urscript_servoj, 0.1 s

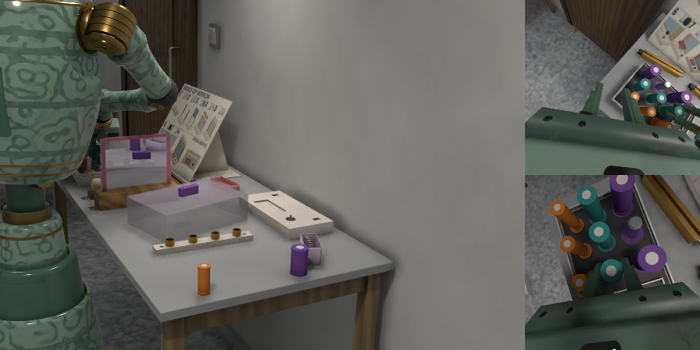R joints 58 7 -88 77 50 -65 -118, 491 79 90, 41 31 -86, 61 -79 0, 33. L joints 96 59 -121 106 52 -39 -107, 544 293 203, 60 -17 -78, -25 -97 1, 34. Torso joints 383. Base. Camera -1317 -1070 634, 91 29 -28, 31 -95 3
servoj([1.0093, 0.1135, -1.5375, 1.3469, 0.8811, -1.1419, -2.0622]) # right
rq_move(178) # right
servoj([1.6694, 1.0304, -2.1132, 1.8485, 0.9024, -0.6723, -1.8688]) # left
rq_move(177) # left
set_torso([0.383])
set_base([0.000, 0.000, 0.0000])

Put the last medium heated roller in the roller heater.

servoj([0.9991, 0.1112, -1.5432, 1.3294, 0.8653, -1.1188, -2.0700]) # right
rq_move(197) # right
set_base([0.000, 0.000, 0.0003])
